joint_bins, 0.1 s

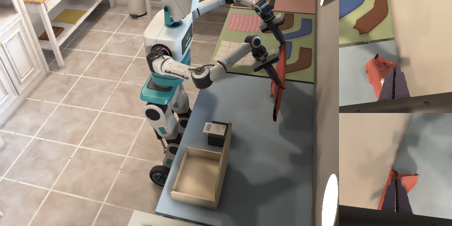R joints 99 29 -81 81 -111 83 129, 659 -150 330, 56 1 -83, -81 -23 -55, 4. L joints 106 38 -90 85 -104 78 -40, 652 211 332, 56 1 -83, 83 1 56, 4. Torso joints 375. Base. Camera 642 -1583 1452, -27 67 -69, 95 32 -7

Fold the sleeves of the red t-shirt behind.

127 130 128 133 129 130 131 12 127 131 128 133 129 129 130 10 128 128 128 128
